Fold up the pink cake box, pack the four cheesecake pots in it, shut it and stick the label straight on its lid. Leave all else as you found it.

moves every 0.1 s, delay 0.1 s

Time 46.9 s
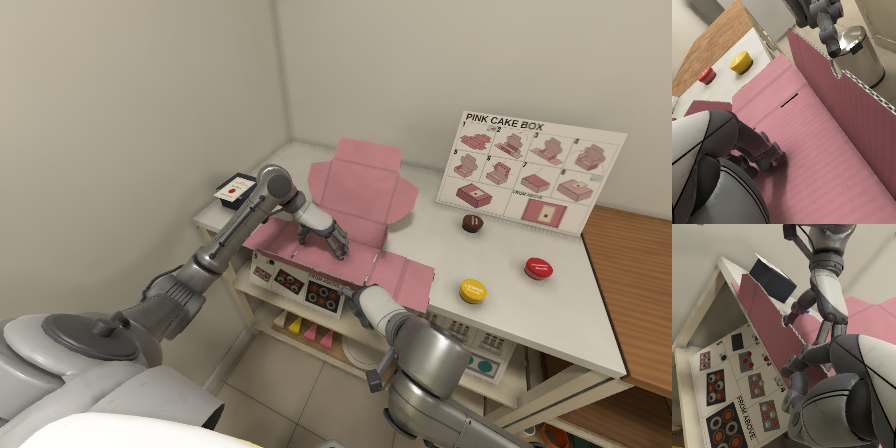C543 R512638321487595527458470586000t527586602i531618631m506543571r489540563e596635243 L488640373506600507406503535104t509511632i525387635m507387635r489387631e414623319 E525543

hold
Lm499494502
R500500501
hold
hold
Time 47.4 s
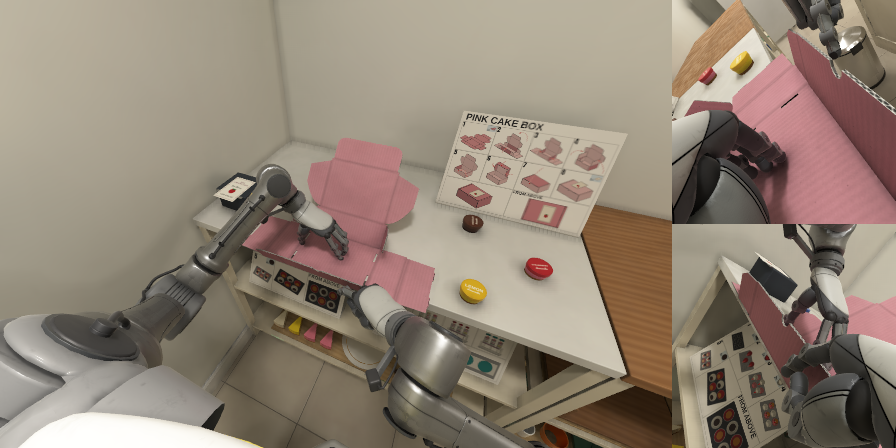C543 R512639321487596526458471586000t527586602i531619631m506543571r489540563e596635243 L488640373506600507406504535104t509511632i525387635m507387636r489387631e414623319 E525543

hold
R510502498499499500500
R521504494499498500500
R535506490499497499500e538485479
R545507488498495499500e548477474
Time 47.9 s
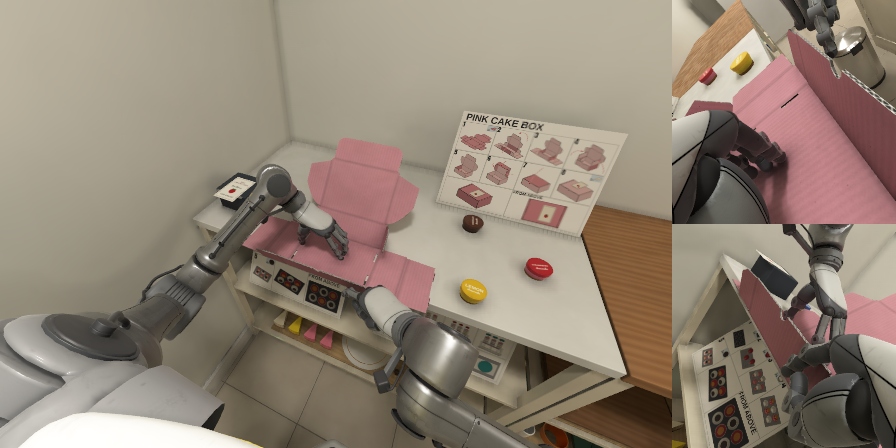C543 R517640319487596525456472585000t527586602i531619631m506543571r489540563e604632238 L488640373506600507406504535104t509511632i525387635m507387636r489387631e414623319 E525543

R547506493498494499500e549472476 Lm499495500
R541504502498493500500
R531499515498492500500
R522495526498490499500
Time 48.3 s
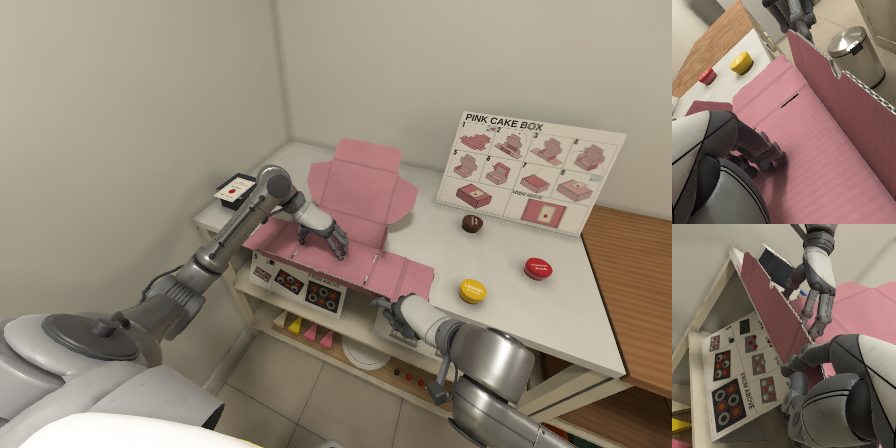C543 R535642318486597522448474582000t527586602i531619631m506543571r489540563e622620233 L488640373506600507406503535104t509511632i525387635m506387635r489387631e414623319 E525543

R512492533498488498500 Lm499494501
R504491536497486498500i499500500
R496491536497484498500i499501500
R489492535497483497500
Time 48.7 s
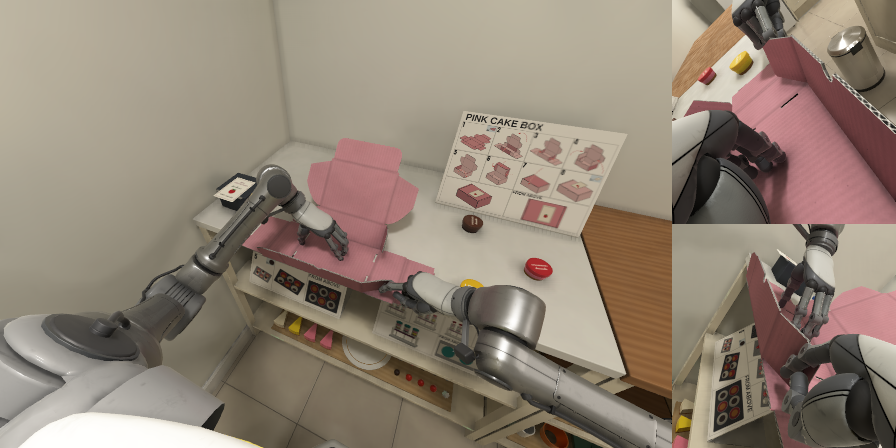C543 R539639331485598516433478571000t527586602i532617631m506543571r489540563e629603250 L488640373506600507406503535104t509511632i525387635m506387635r489387631e414623319 E525543

R482494531496483496500
R477496526496482496500
R473498518497483496500i500503499
R472500510497485495500
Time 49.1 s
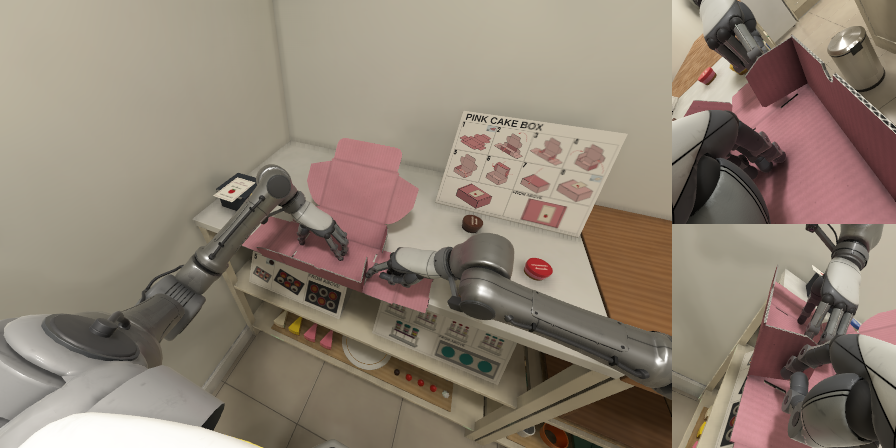C543 R531637342488599507416486552000t527586602i531617632m506543571r489540563e624588271 L488640373506600507406503535104t509511632i525387635m506387635r489387631e414623318 E525543

R478502503498490496500
R487502500499494498500
R495502499
R500501500
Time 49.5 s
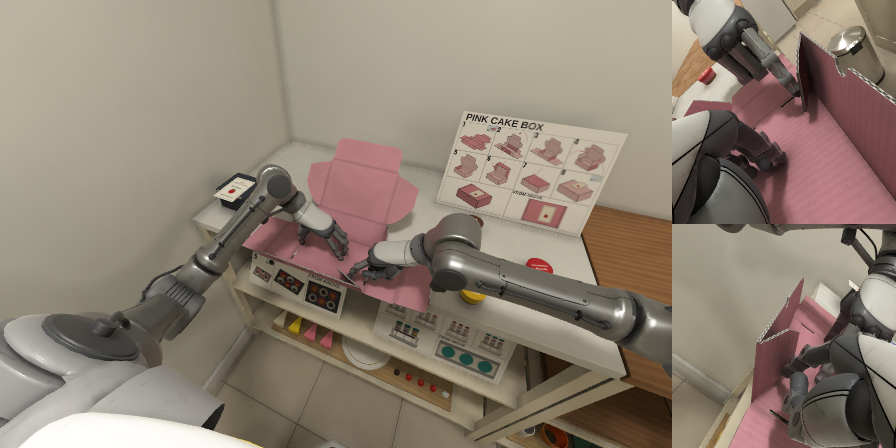C543 R524637343492600504409491540000t527586602i530619631m506543571r489540563e619585278 L488640372506600507406503535104t509511632i525387635m506387635r489387631e414623318 E525543

R506499501500502501500
R514497501501504503500
R524496498503508505500i501500500 Lm499494502
R531497494504513507500
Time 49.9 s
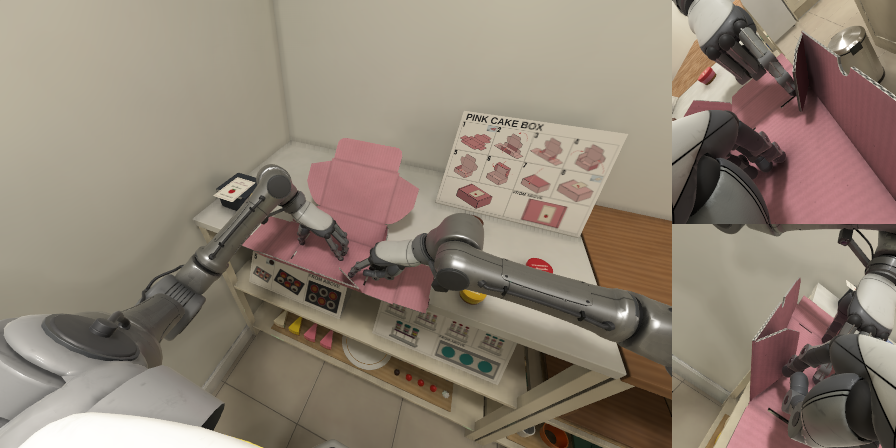C543 R526637343490599504410489543000t527586602i530620631m506543571r489540563e621585276 L488640372506600507406503535104t509511632i525387635m506387635r489387631e414623318 E525543

R527500489504516506500
R519501486503517504500i500499500 Lm499494501
R510501485502518503500
R506500487501520502500
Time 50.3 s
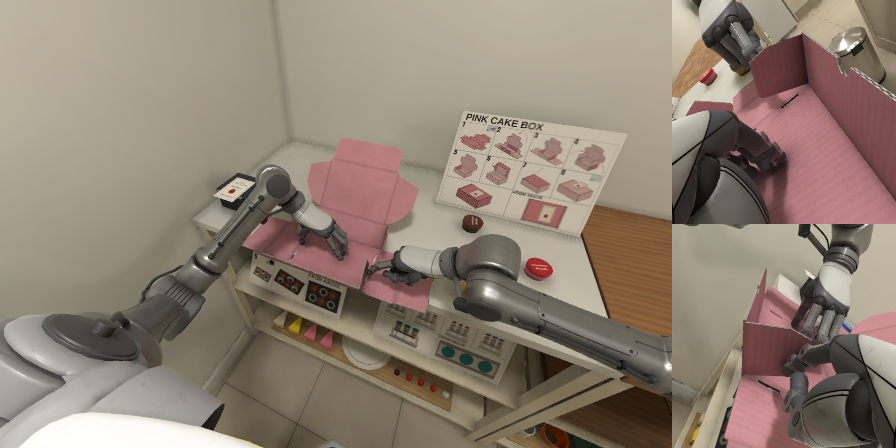C543 R537636339484598514425479562000t527586602i531619631m506543571r489540563e629597257 L488640373507600507407504535104t509511632i525387635m507387636r489387631e414623318 E525543

R503500488501520501500
R503500488501520500500 Lm499494500
R503500487501520500500
R502499487501520500500
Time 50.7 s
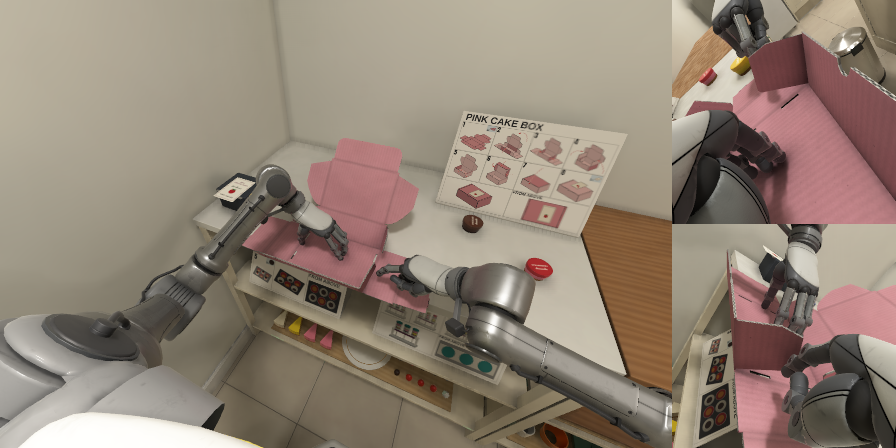C543 R539636334487597519446477581000t527586602i531619631m506543571r489540563e624612247 L488640373506600507406504535104t509511632i525387635m506387636r489387631e414623318 E525543

R500500485502519500500
R497501483503519500500
R493503479505519501500
R490504475506519501500
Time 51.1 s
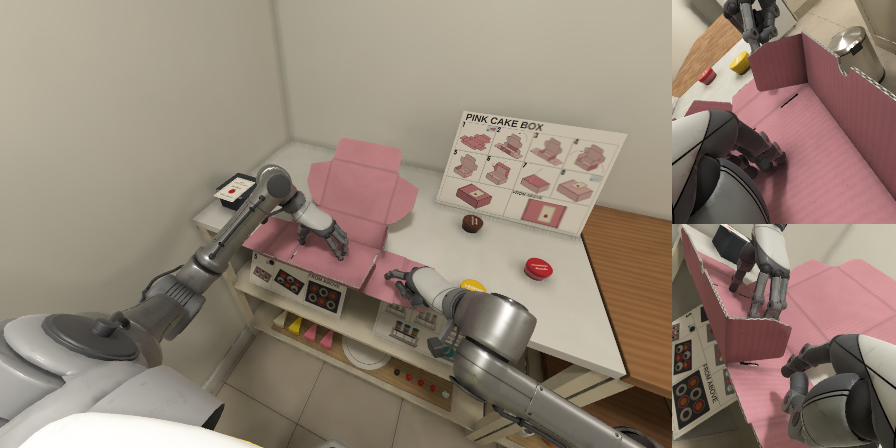C543 R539636327492596525470474592000t527586602i531619631m506543571r489540563e614626238 L488640373506600507406503535104t509511632i525387635m506387635r489387631e414623319 E525543

R489504474507519500500
R489505476508517500500e464530473
R491509481511514501500e471523468
R492514486514511500500e477519461
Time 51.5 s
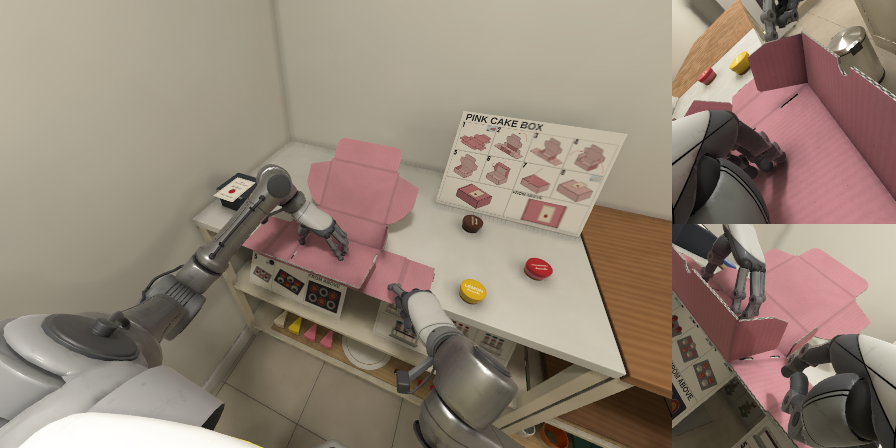C543 R535637317498593537495463593000t527586602i531619631m506543571r489540563e600638226 L488640373506600507406503535104t509511632i525387635m506387635r489387631e414623319 E525543

R492517489516508500500e482514458
R492519491518506499500e486510459
R493522494519505499500e490506462
R493527497520503499500e493503469
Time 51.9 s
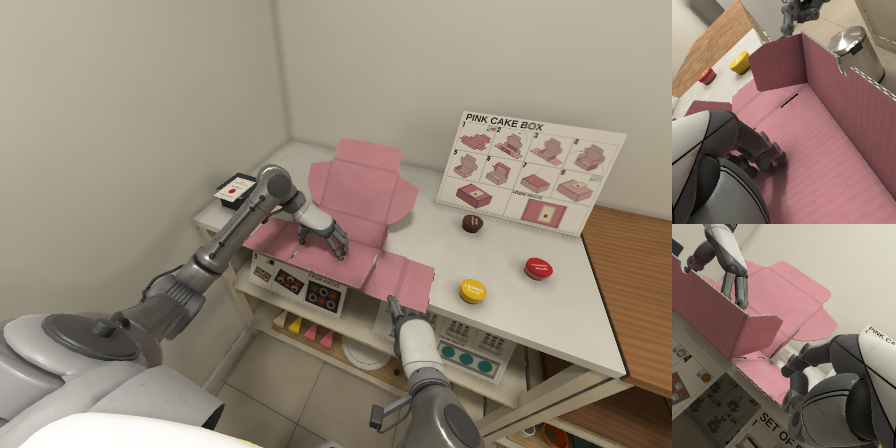C543 R532643314504581558505442581000t527586602i531619631m506543571r489540563e593643209 L488640373506600507407503535104t509511632i525387635m506387635r489387631e414623319 E525543

R495533501519501499500e498500481
R497538507518500499500e502499496
R500534516514500499500
R502524525510500500500
